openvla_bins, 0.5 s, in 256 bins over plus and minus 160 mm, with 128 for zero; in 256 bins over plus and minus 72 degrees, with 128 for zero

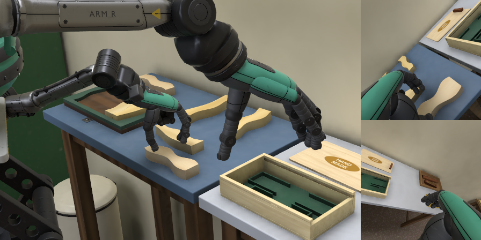R 114 31 803, 8 91 41, 96 -18 22, 96, tips 15 -12 123, 21 106 124, 4 106 125, -13 107 122, -28 104 102. L -26 46 1314, 11 89 44, -89 29 -36, 49, tips 15 -15 124, 24 -79 125, 6 -79 125, -10 -40 66, -21 -39 60. Base. Camera 638, -8 -91 -41

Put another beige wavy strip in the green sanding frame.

128 128 128 128 128 128 255 128 128 128 128 128 128 128 128 128 128 128 128 128 128 128 132 136 120 127 121 126 131 128 128 128 128 128 128 128 128 128 128 128 128 128 128 128 128 128 128
